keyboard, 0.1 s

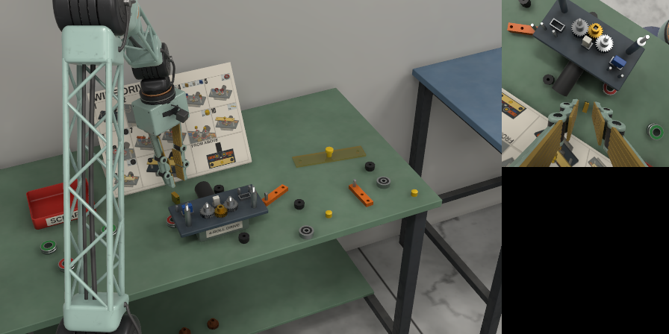R -249 1198 1520, 8 99 -8, -69 0 -72, 31. Base. Camera 1298, -2 61 79, 100 4 0

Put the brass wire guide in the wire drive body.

> a3 f8 w2 k1 e3 l1 x3
